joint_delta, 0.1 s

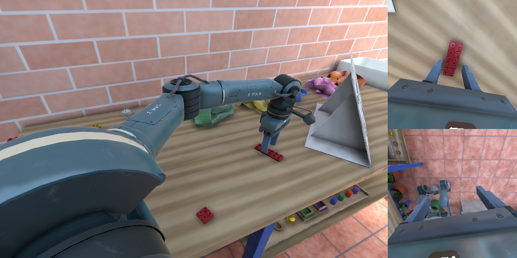R joints 130 68 -93 116 -60 113 -127, 330 -301 278, 0 0 -100, 0 -100 0, 110. L joints 84 41 -86 62 -94 88 -61, 585 325 34, 0 0 -100, -99 -13 0, 47. Torso joints 300. Base. Head 54 34. Camera 81 71 446, 49 67 -57, 81 -59 0

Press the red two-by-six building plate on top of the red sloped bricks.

B500500500
